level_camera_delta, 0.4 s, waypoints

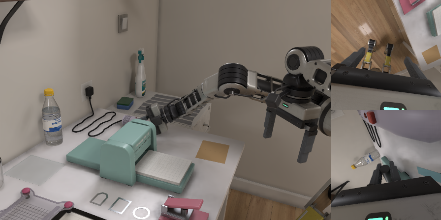R -95 557 1075, -91 41 -7, 42 89 -16, 22. L 307 367 653, 0 100 0, -38 0 93, 110. Camera 616, 2 41 91, 100 -5 0

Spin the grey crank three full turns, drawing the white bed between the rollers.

R574521471500500500495 L500500500500500500500
